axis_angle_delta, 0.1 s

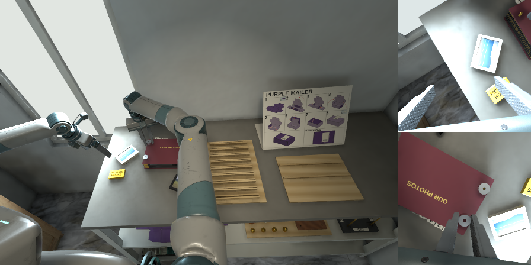R 732 24 92, 0 0 -100, -28 96 0, 24. L 671 263 112, 23 -10 -97, -39 -92 0, 128. Base. Camera 32 -274 907, 67 4 -74, -2 -100 -6

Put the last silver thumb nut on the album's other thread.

right position: 1.7 0.6 -0.9; rotation: -0.08 0.12 0.99 0.5; gripper: 0.0
left position: 0.0 0.0 0.0; rotation: 1.00 0.00 0.05 0.1; gripper: 12.8
base: 0.0 0.0 0.0
